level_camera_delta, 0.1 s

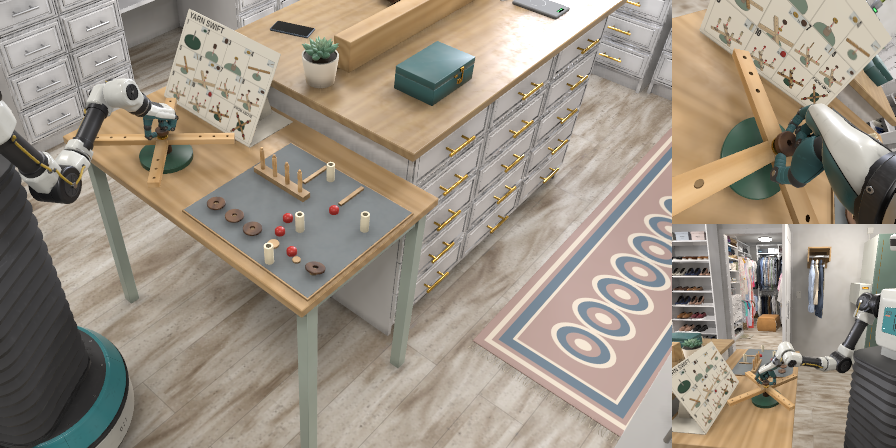R -487 1205 1650, -1 100 0, 71 1 70, 19, tips 17 23 106, 17 70 107, 6 44 63, -10 41 57, -22 41 51. Base. Camera 2088, 1 69 73, 100 -2 0

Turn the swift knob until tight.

R499500500500554499485t500508498i501490497m500500499r499500500l500500500 B500500500
